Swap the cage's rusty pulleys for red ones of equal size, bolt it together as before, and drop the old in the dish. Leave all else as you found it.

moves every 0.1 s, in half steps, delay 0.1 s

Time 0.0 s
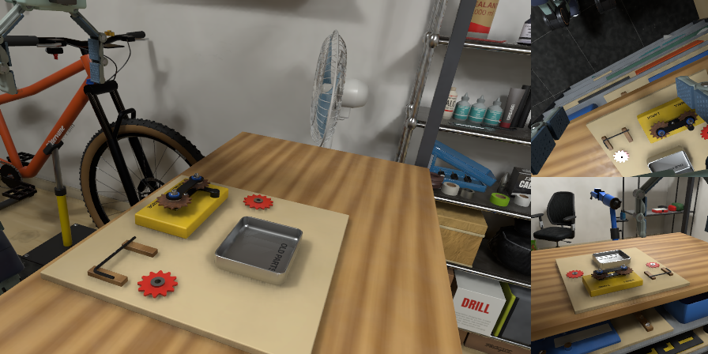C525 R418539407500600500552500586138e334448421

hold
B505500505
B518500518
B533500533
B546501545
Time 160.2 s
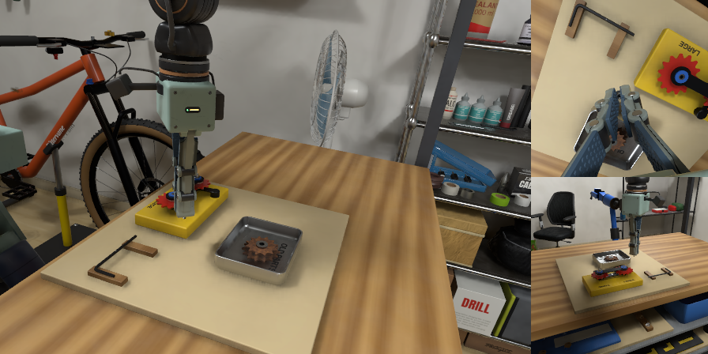C525 R475567377500600500444500583006e397463397

R489482527500400502500
R487494527500400500500
R485500529500400500500
R485500529500400500500
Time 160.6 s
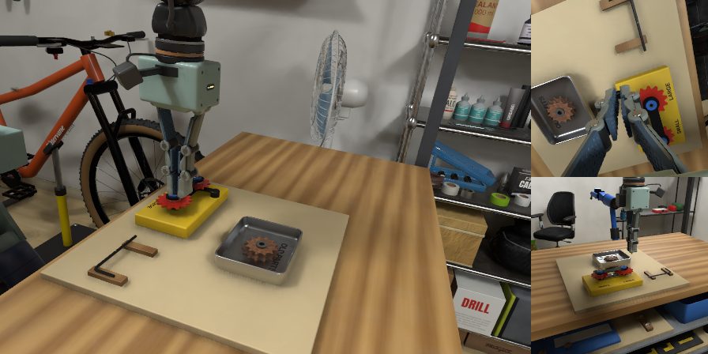C525 R473565382500600500405500530006e393461396

R487500529502400502500
R487500529502398502500
R487500527500400500500
R485500527500398500500
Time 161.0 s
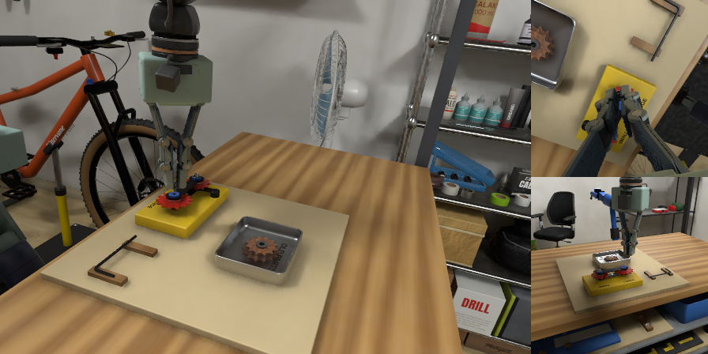C525 R470565389500600500411500455006e390460394

R485500529500400500500e488494499
R487502527502404500500
R489500525502416500500
R492504515500442500500
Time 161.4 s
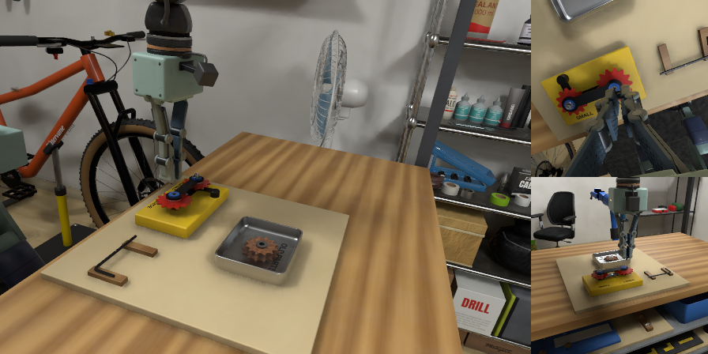C525 R467565395500600500465500406006e387459393

R497508508500468500500
R500506504
R500502500500496500500
hold
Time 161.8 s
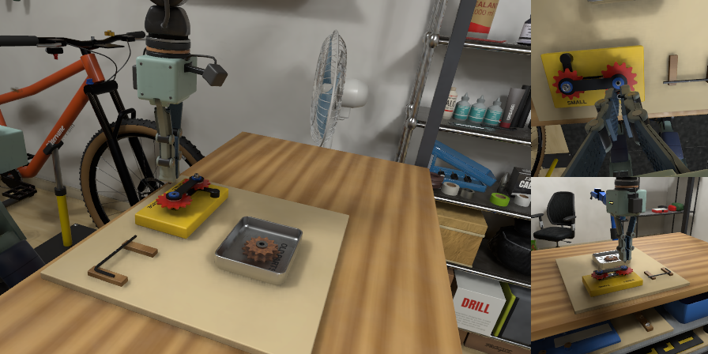C525 R466566396500600500486500401006e386459392

hold
R504510498
R510520499
R510522499
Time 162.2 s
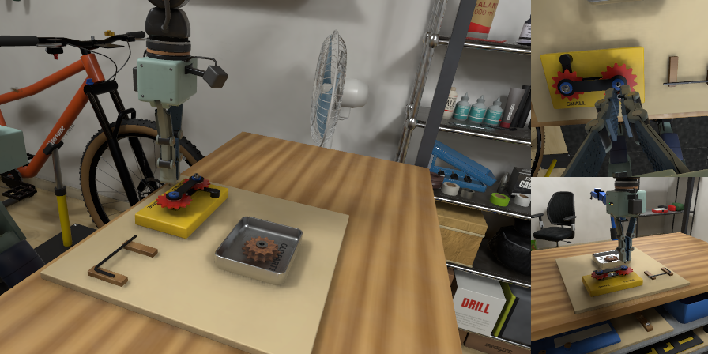C525 R467568396500600500486500401006e388460391

R506518499
R504510500
R502508500
R500506500
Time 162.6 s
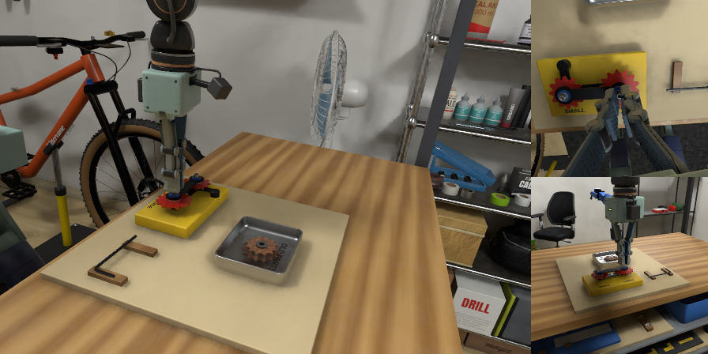C525 R468571396500600500486500401006e390461391

R500506500
R500504500
hold
hold
R500502500500526500500
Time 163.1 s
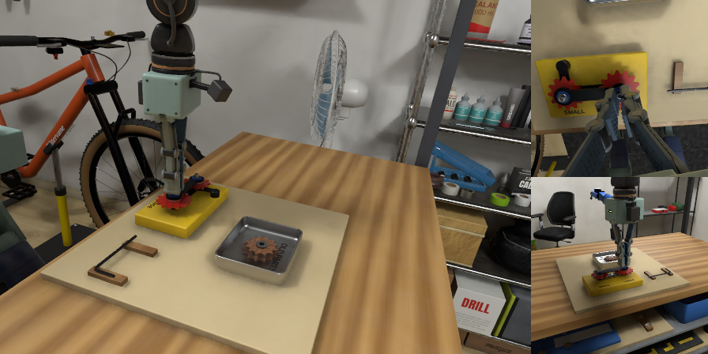C525 R468571396500600500486500401006e390461391

R500502500500554500500
R500502500500584500500
R500502500500606500500
R500502500500616500500
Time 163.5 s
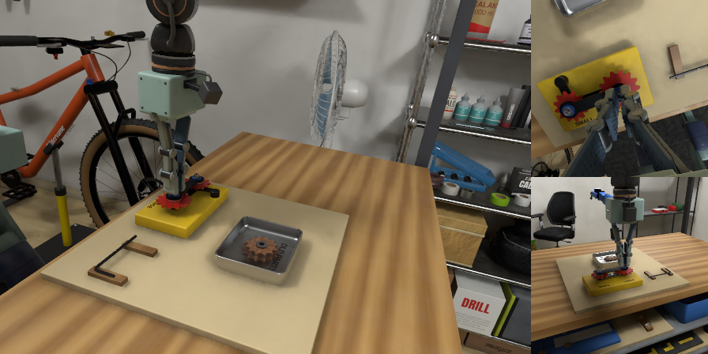C525 R468571396500600500451500413006e390460393

R500502500500618500500
R500502500500618500500
R500502500500618500500
R500502500500618500500
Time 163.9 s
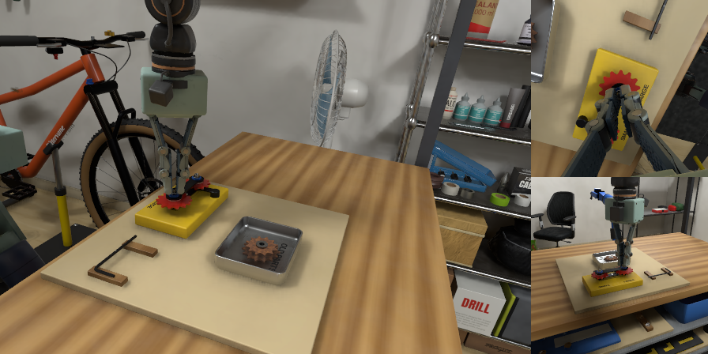C525 R468571396500600500401500483006e391460398

R500502500500620500500
R500502500500618498500
R500502500500616498500
R502502500500618500500
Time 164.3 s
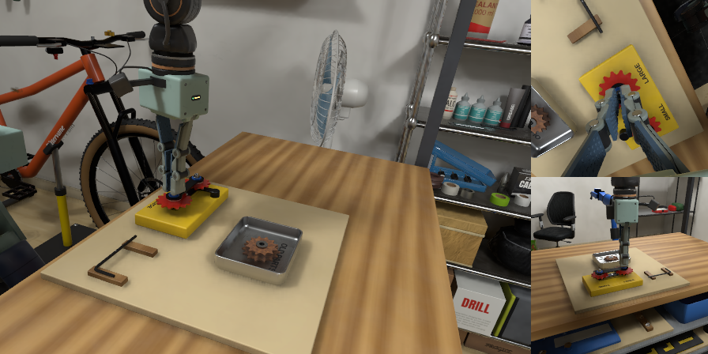C525 R468572396500600500434500575006e391459405

R502502500500618500500
R502502500500616500500
R502502500500618500500
R502502500500618498500e505502531
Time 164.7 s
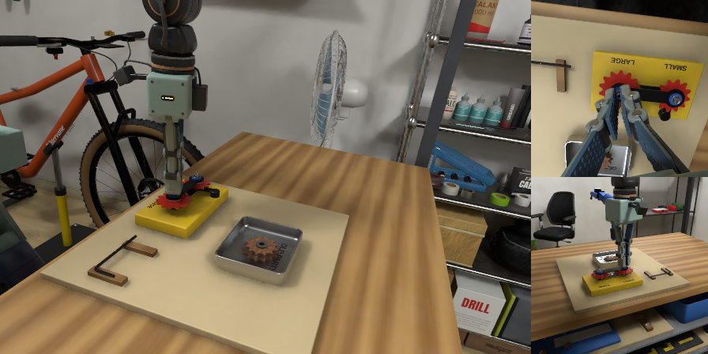C525 R468572396500600500506500600006e392459408

R502502500500616498500
R502502500500618500500
R502502500500618500500
R502502500500616498500
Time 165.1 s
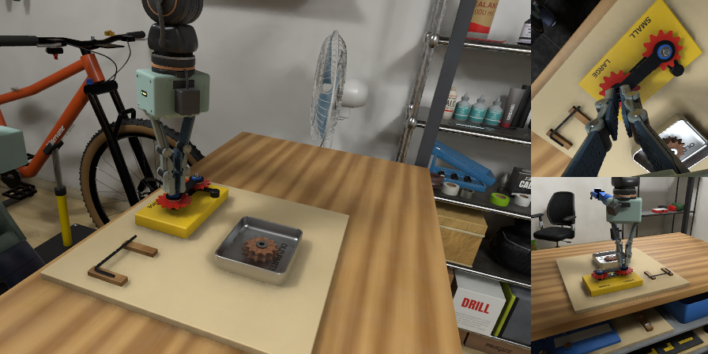C525 R468572396499600500588500548006e394460415

R500502498500618498500
R502502498500618500500
R502502500500618500500
R500502500500618500500
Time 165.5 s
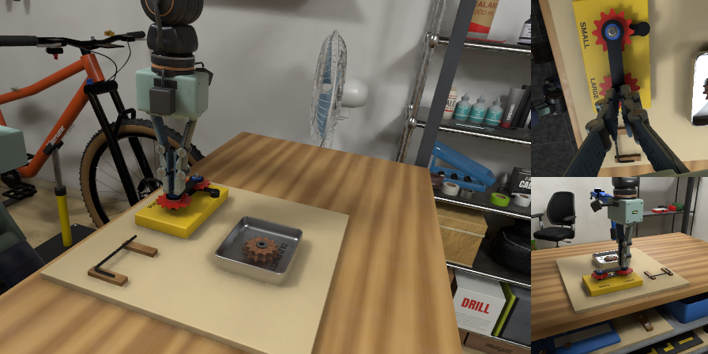C525 R468572396500600500596500472006e394461419

R500502500500618500500
R500502500500618500500
R500502500500614500500
R500502500500592500500
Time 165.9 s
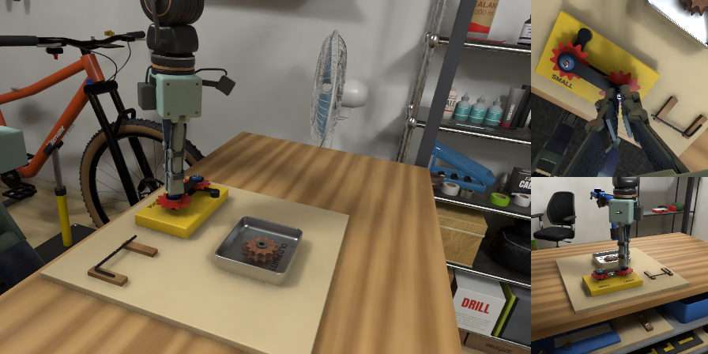C525 R468572396500600500537500407006e395462425

R500502500500566500500
R500502500500534500500
hold
hold
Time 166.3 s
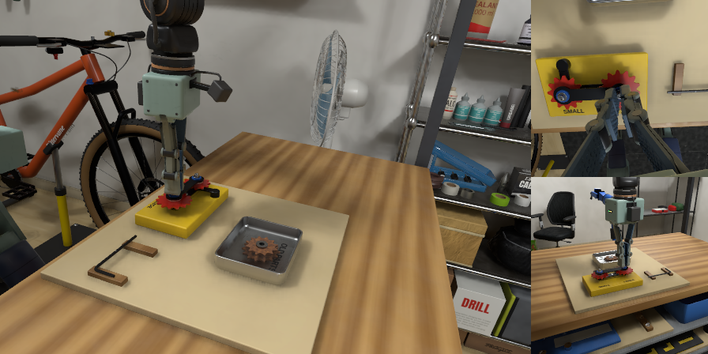C525 R468572396500600500487500401006e396463429

R500500500500476500510
R500498500500446500507
R500498500500416500500
R500500500498394500500
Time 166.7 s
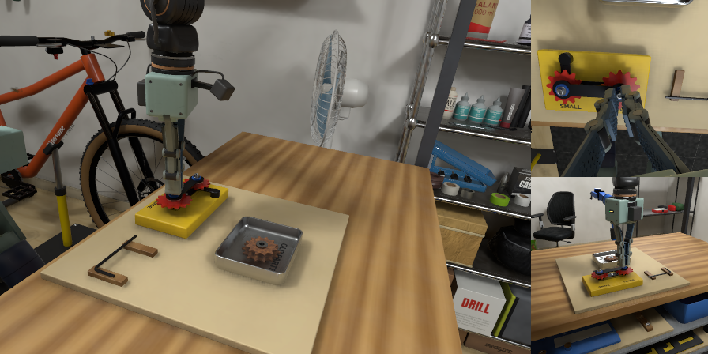C525 R468572396500600500506500400011e396463428

R500500498498386500500
R500500500500384502500
R500498500500382502500
R500498500500382500500
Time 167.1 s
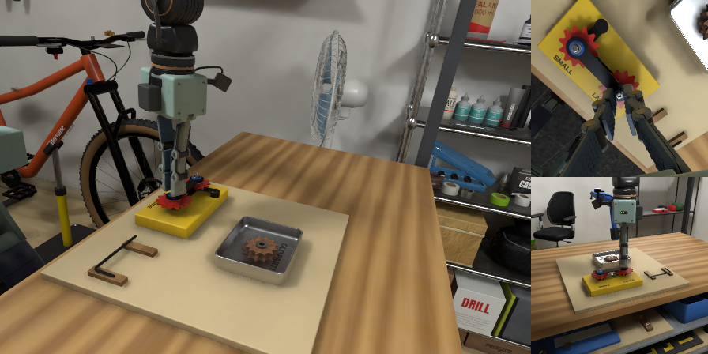C525 R468572396500600500578500437013e395461422

R500500500500384500500
R500500500500384500500
R500500500500382500500
R500500500500382502500
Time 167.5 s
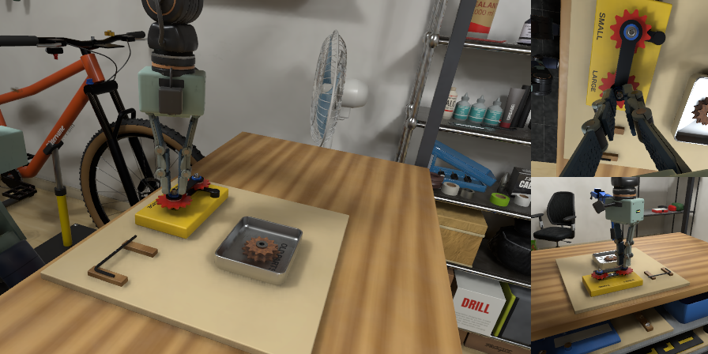C525 R468571396500600500594500533013e393459414

R500500500500382502500e500500484
R500500500500382502500
R500500500500382500500
R500500500500384500500
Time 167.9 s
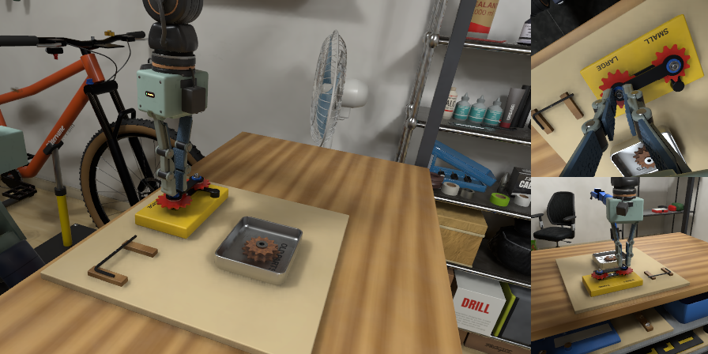C525 R468571396500600499533501594013e392459410

R500500500500382500500
R500500500500382502500
R500500500500384502500
R500500500500382500500
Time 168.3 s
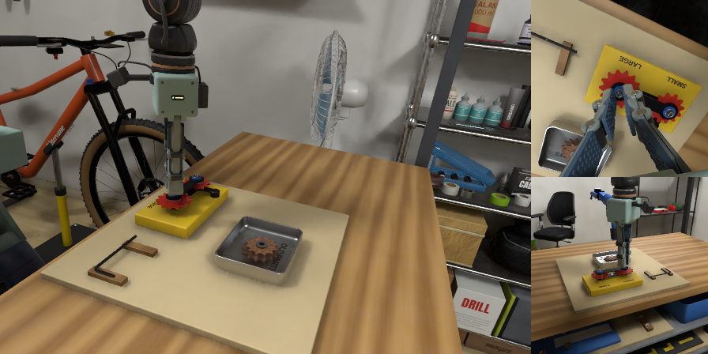C525 R468571396500600500447500585013e392459405

R500500500500382500500
R500500500500382500500
R500502500500384502500
R500500500500384502500
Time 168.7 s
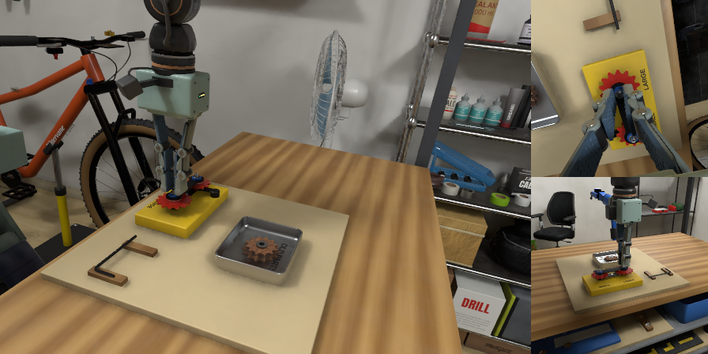C525 R468571396500600500401500511013e391459400

R500500500500382500500
R500500500500384500500
R500502500500382500500
R500502500500386500500
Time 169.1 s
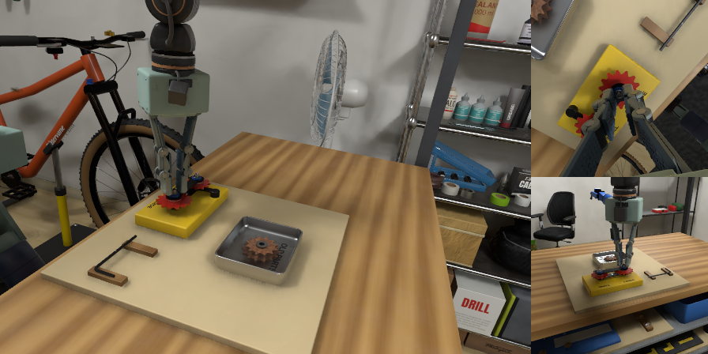C525 R468571396500600500429500429013e390460394

R500502500500408500500
R500502500500434500487
R500502500500464502500
R498500500500492502500
